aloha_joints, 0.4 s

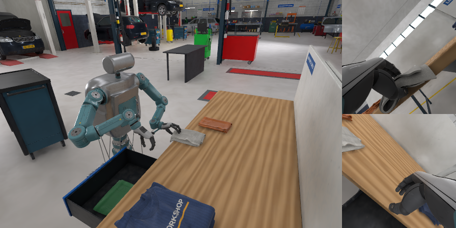R joints 59 59 -49 127 46 -85 56, 493 -256 933, 0 0 -100, 100 0 0, 36, tips 15 21 125, 21 72 125, 4 73 125. L joints 38 33 -85 105 -63 -79 103, 502 111 813, 82 2 -57, -57 -1 -82, 33, tips 15 -26 124, 21 -71 125, 4 -76 125. Torso joints 261. Base. Camera 1075 -1007 1623, -43 78 -45, 88 47 -3
[0.662, 0.570, -1.485, 1.841, -1.094, -1.380, 1.799, 0.34, 0.015, -0.026, 0.124, 0.021, -0.071, 0.125, 0.004, -0.076, 0.125, 1.031, 1.032, -0.857, 2.212, 0.798, -1.475, 0.979, 0.37, 0.015, 0.021, 0.125, 0.021, 0.072, 0.125, 0.004, 0.073, 0.125, 0.261, 0.000, 0.000, 0.000]

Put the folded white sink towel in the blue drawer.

[0.662, 0.570, -1.485, 1.840, -1.094, -1.380, 1.799, 0.23, 0.015, -0.031, 0.124, 0.021, -0.065, 0.125, 0.004, -0.069, 0.125, 1.031, 1.032, -0.857, 2.212, 0.797, -1.475, 0.979, 0.38, 0.015, 0.021, 0.124, 0.021, 0.072, 0.125, 0.004, 0.073, 0.125, 0.261, 0.000, 0.000, 0.000]
